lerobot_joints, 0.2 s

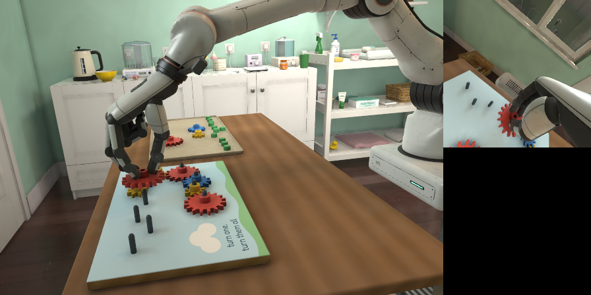R joints -8 41 63 -16 45 -5, 855 122 101, -1 -1 -100, 100 6 -1, 14, tips 20 48 176, 34 82 178, 9 84 178, -14 61 80, -31 59 72. Torso joints 358. Base. Camera 797 786 348, -15 -94 -31, -98 18 -5
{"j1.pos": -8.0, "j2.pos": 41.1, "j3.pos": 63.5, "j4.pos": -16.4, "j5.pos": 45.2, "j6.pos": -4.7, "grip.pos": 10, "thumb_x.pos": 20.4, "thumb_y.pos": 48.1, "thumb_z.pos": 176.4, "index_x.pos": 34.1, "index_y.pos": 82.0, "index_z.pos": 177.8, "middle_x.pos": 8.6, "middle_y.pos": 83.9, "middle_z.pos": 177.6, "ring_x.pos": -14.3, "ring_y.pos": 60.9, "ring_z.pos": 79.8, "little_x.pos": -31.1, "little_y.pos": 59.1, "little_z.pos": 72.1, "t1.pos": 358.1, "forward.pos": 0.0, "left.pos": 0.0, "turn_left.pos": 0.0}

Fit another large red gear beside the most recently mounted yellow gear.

{"j1.pos": -8.3, "j2.pos": 41.7, "j3.pos": 63.5, "j4.pos": -15.5, "j5.pos": 44.3, "j6.pos": -4.8, "grip.pos": 0, "thumb_x.pos": 23.2, "thumb_y.pos": 62.6, "thumb_z.pos": 172.4, "index_x.pos": 32.2, "index_y.pos": 74.8, "index_z.pos": 176.1, "middle_x.pos": 8.0, "middle_y.pos": 77.3, "middle_z.pos": 175.5, "ring_x.pos": -14.5, "ring_y.pos": 61.2, "ring_z.pos": 79.6, "little_x.pos": -30.3, "little_y.pos": 58.6, "little_z.pos": 72.6, "t1.pos": 358.2, "forward.pos": 0.0, "left.pos": 0.1, "turn_left.pos": 0.0}
